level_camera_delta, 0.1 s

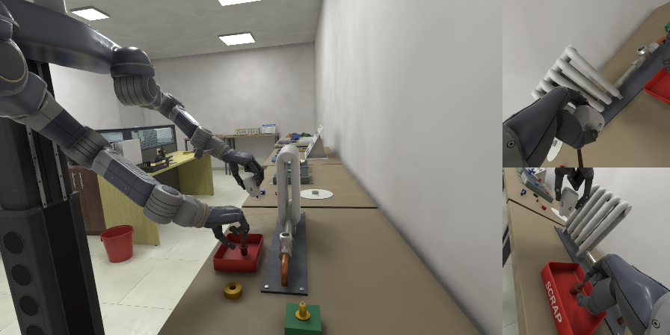R -53 321 659, 34 92 19, 76 -39 52, 16, tips 15 25 124, 16 69 125, 6 44 74, -10 40 65, -21 40 58. L -13 225 881, 34 94 2, -88 31 36, 40, tips 15 -19 124, 24 -74 125, 6 -73 125, -10 -43 56, -22 -42 51. Base. Camera 375, -1 19 98, 100 6 0

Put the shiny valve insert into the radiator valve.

R507480478499504502499t499500501i500500500m500500501r500501502l500499501 L500500500500500500485t502473493i499514498m500512496r500500500l501501501 B500500500
